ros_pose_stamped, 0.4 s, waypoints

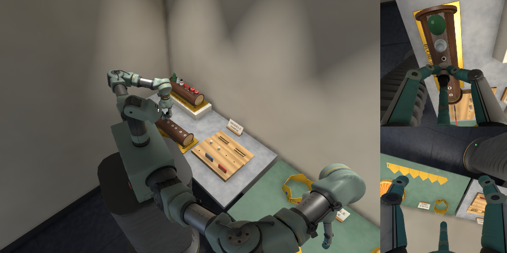R 387 -504 468, 0 0 -100, 0 100 0, 142, tips 0 -82 147, 71 41 147, -71 41 147. L 290 446 161, 0 0 -100, 79 61 0, 14, tips 0 15 146, 13 -7 146, -13 -8 146. Base. Camera -54 -579 1193, 30 61 -73, 89 -45 -1
right_pose: {position: {x: 0.3868, y: -0.5044, z: 0.4677}, orientation: {x: -0.001, y: -1.000, z: 0.000, w: 0.000}}
right_gripper: {position: 0.1421}
right_thumb: {thumb_x: 0.0000, thumb_y: -0.0818, thumb_z: 0.1467}
right_index: {index_x: 0.0707, index_y: 0.0408, index_z: 0.1467}
right_middle: {middle_x: -0.0707, middle_y: 0.0408, middle_z: 0.1467}
left_pose: {position: {x: 0.2905, y: 0.4465, z: 0.1609}, orientation: {x: -0.442, y: -0.897, z: 0.001, w: 0.001}}
left_gripper: {position: 0.0136}
left_thumb: {thumb_x: 0.0000, thumb_y: 0.0150, thumb_z: 0.1460}
left_index: {index_x: 0.0127, index_y: -0.0067, index_z: 0.1461}
left_middle: {middle_x: -0.0131, middle_y: -0.0075, middle_z: 0.1462}
base: {forward: 0.0000, left: 0.0000, turn_left: 0.000}

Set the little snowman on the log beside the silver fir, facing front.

right_pose: {position: {x: 0.3872, y: -0.5047, z: 0.4675}, orientation: {x: -0.001, y: -1.000, z: -0.001, w: 0.000}}
left_pose: {position: {x: 0.2909, y: 0.4467, z: 0.1566}, orientation: {x: -0.442, y: -0.897, z: 0.000, w: 0.001}}
left_gripper: {position: 0.0006}
left_thumb: {thumb_x: 0.0000, thumb_y: 0.0096, thumb_z: 0.1437}
left_index: {index_x: 0.0055, index_y: -0.0027, index_z: 0.1421}
left_middle: {middle_x: -0.0050, middle_y: -0.0026, middle_z: 0.1422}
